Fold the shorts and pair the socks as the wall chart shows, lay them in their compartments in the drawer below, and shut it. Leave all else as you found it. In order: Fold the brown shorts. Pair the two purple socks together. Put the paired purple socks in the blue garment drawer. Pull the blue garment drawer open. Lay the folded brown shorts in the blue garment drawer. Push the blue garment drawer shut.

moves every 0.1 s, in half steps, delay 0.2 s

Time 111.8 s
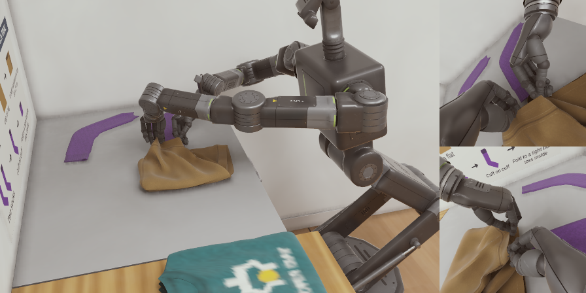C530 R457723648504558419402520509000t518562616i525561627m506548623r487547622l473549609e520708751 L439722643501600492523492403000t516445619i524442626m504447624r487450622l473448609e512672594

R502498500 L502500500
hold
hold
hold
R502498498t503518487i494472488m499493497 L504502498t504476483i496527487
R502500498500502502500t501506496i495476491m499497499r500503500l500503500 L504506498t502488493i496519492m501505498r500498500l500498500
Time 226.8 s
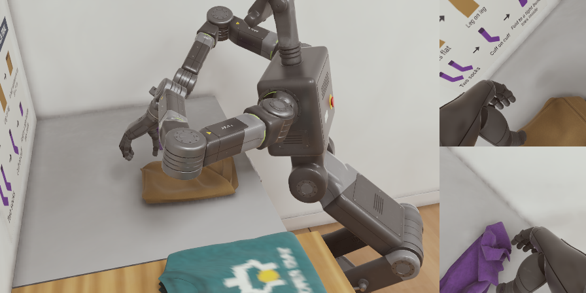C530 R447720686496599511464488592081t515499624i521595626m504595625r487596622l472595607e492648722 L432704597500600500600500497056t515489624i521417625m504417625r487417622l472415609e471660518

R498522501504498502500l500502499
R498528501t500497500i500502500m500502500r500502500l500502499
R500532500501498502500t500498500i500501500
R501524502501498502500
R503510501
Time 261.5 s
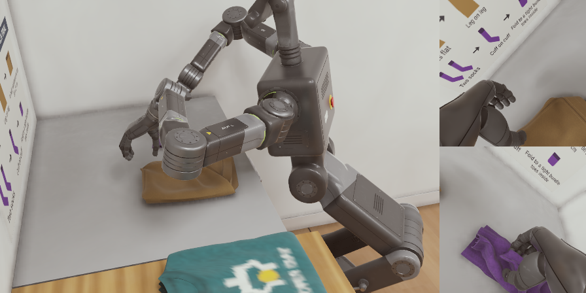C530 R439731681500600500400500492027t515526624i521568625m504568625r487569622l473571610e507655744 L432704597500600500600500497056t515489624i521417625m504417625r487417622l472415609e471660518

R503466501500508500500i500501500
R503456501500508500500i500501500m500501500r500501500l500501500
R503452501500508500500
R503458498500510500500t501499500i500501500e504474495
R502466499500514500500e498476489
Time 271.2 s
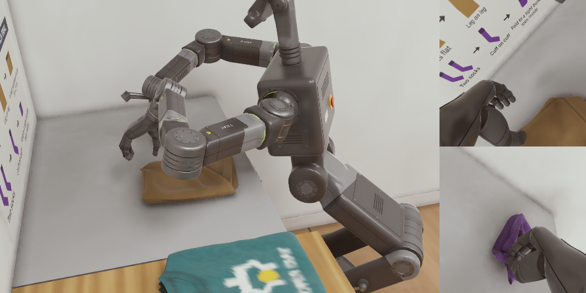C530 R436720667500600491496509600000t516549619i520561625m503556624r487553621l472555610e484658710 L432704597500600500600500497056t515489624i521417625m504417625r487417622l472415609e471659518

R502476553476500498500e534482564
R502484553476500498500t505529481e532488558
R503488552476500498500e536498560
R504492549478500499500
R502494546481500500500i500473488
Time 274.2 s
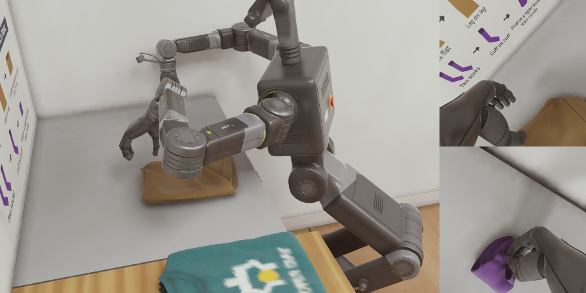C530 R438723709502562422498578562000t517550620i522561626m504554624r487551621l472553609e514671751 L432704597500600500600500497056t515489624i521417625m504417625r487417622l472415609e471660518

hold
R503498498
R502498496497500499500
hold
R502498499500500500500
hold
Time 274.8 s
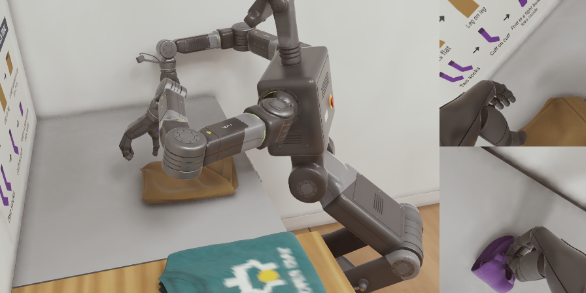C530 R438723708502561421498579561000t517550620i522561626m504554624r487551621l472553609e514671751 L432704597500600500600500497056t515489624i521417625m504417625r487417622l472415609e471660518

R502500503
R503510510
R504518514
R503518517
R502512515t503527483i497474489m500490495
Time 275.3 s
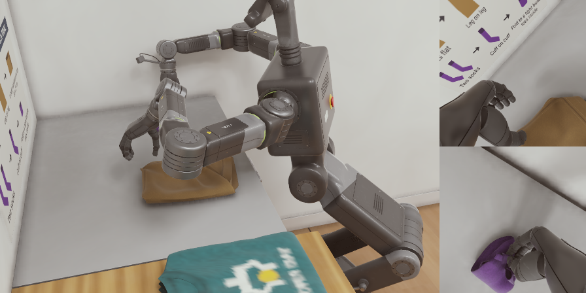C530 R438724709502562421498579562000t517550620i522561626m504554624r487551621l472553609e514671752 L432704597500600500600500497056t515489624i521417625m504417625r487417622l472415609e471660518

R503506510t502520489i498478491m500493496
R504502507503500501500t501517491i497480492m500494497
Rt500508497i496485495m501498499r500502500l500502501
R502498503503500501500t498493502i497494498m501503500r500506500l500506501
Rt498484504i499499499m501507501r500509500l501507500
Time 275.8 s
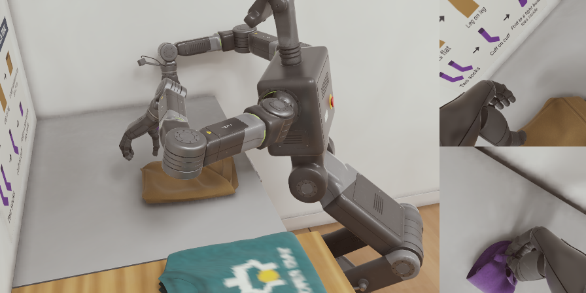C530 R438727713502562422498578562000t517550620i523560626m503553624r487551621l472553609e516673752 L432704597500600500600500497056t515489624i521417625m504417625r487417622l472415609e471660518

R501496502503500501500t498484504r500507500l500506500
R501496502t499483503i499504500m500507501r500507500l500507500
R502496503503500501500t500493501m500504500r500504500
R502496503504498500500t500496500i500505500m500504500r500505500l500506500
R503496505507498500500l500503500
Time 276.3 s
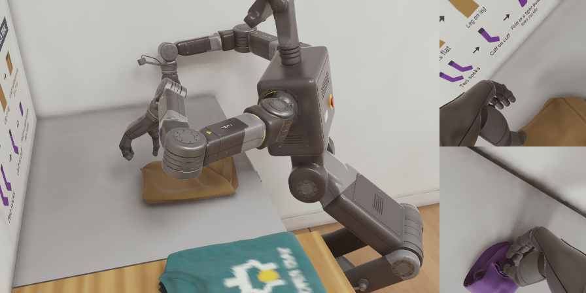C530 R438727713502564423498577564016t515531625i521561625m504562625r487562621l472563609e516672752 L432704597500600500600500497056t515489624i521417625m504417625r487417622l472415609e471660518

R501494509513498502500t500499500i500503500m500503500l500503500
R500492516517498501500t500498500i500502500r500502500
R500490519519498500500
R500492519519498500500t500498500i500501500m500501500l500502500
R500490519519498500500i500501500m500501500
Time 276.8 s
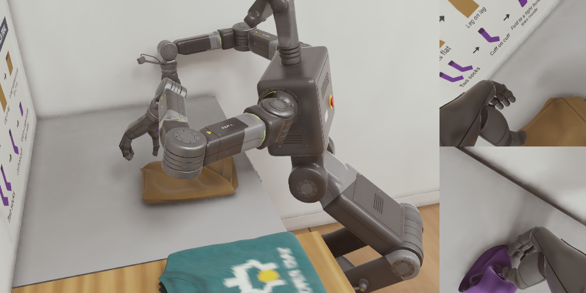C530 R438726716503572430496570572023t515528624i521566625m504566625r487566621l472568609e515670752 L432704597500600500600500497056t515489624i521417625m504417625r487417622l472415609e471660518

R501488518519498500500t500498500i500502500m500502500r500502500l500502500
R503486512518498503500t500499500
R504486507518496503500t500498500i500502500m500502500l500502500
R504484502520492502500e497476495
R503478498521488504500t500498500i500502500m500502500r500502500l500502500
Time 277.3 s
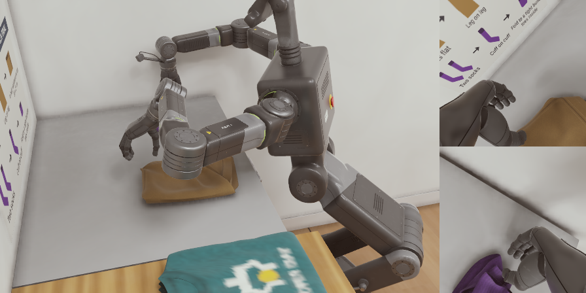C530 R438724721503583444494556582027t515526624i521568625m504568625r487569621l472570609e514666751 L432704597500600500600500497056t515489624i521417625m504417625r487417622l472415609e471660518

R503472498521488504500i500501500
R506468499521488504500t500498500i500502500m500502500r500502500l500502500
R505464497521488504500i500501500
R505460497523488503500t500498500i500502500m500502500r500502500l500502500
R504456495523488503500m500501500
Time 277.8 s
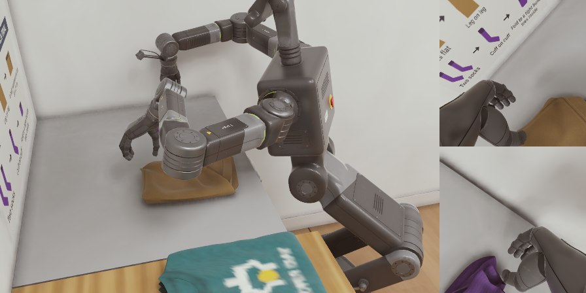C530 R439718722506592461484540590032t515524624i521570625m504570625r487571621l472573609e513660750 L432704597500600500600500497056t515489624i521417625m504417625r487417622l472415609e471660518

R504462495518488503500
R502478496
R502492499503498501500
hold
hold
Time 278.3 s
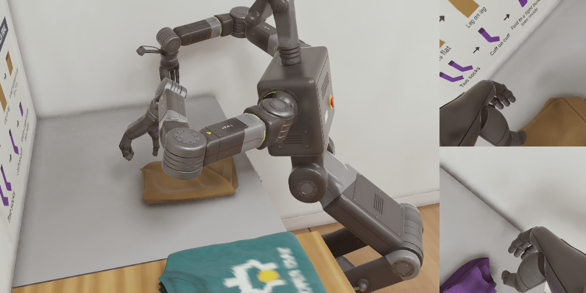C530 R439710721507597475475525593034t515522624i521572625m504572625r487572621l472574609e512656748 L432704597500600500600500497056t515489624i521417625m504417625r487417622l472415609e471660518

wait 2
E491499
E468497
E436495
E403492
E375490
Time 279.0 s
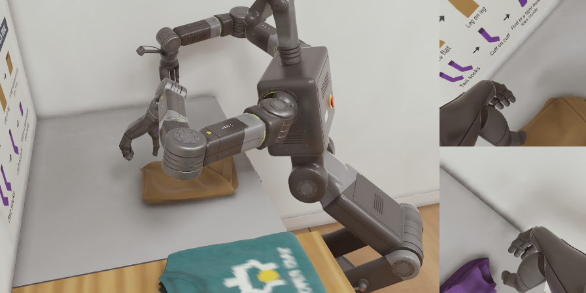C530 R439710721507597476475525593034t515522624i521572625m504572625r487572621l472574609e512656748 L432704597500600500600500497056t515489624i521417625m504417625r487417622l472415609e471660518

E356488
E348488
E353488
E367489
E393491
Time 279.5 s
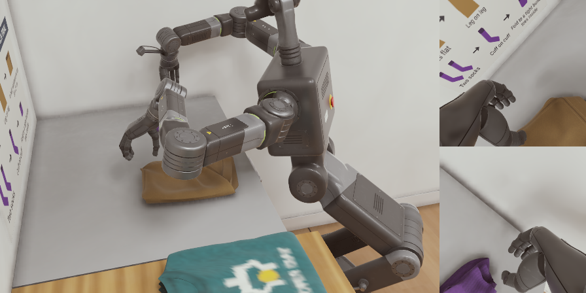C530 R439710721507597476475525593034t515522624i521572625m504572625r487572621l472574609e512656748 L432704597500600500600500497056t515489624i521417625m504417625r487417622l472415609e471660518

E426494
hold
hold
hold
hold
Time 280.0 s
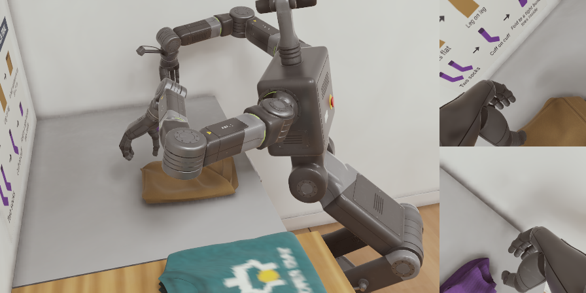C530 R439710721507597476475525593034t515522624i521572625m504572625r487572621l472574609e512656748 L432704597500600500600500497056t515489624i521417625m504417625r487417622l472415609e471660518

hold
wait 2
R503496493502492502500t500498500i500501500m500502500r500501500l500501500
R505494487505484503500t500497500i500502500m500503500r500502500l500502500
R506492482505480503500i500503500r500503500l500503500
R506494480505478503500t501498500m500502500
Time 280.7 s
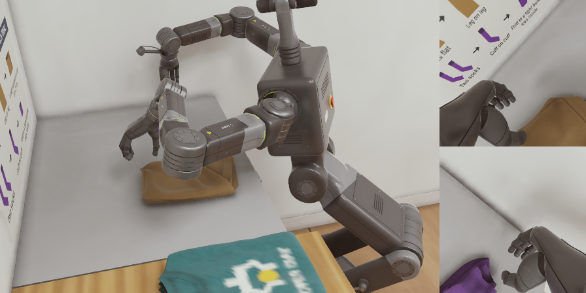C530 R439710721507597476473525593035t515522624i521572625m504572625r487573621l472574609e512655748 L432704597500600500600500497056t515489624i521417625m504417625r487417622l472415609e471660518

R505494478507476505500t501497500i500503500m500503500r500503500l501503500
R505494476507474505500m500502500e504492501
R505496476507472505500t500495500i500504500m500504500r500504500l500504500e504492501
R506496474508470506500t500497500i500502500m500502500r500502500l500502500e502494500
R508498474508470506500t500495500i500505500m500505500r500505500l500505500e505498503
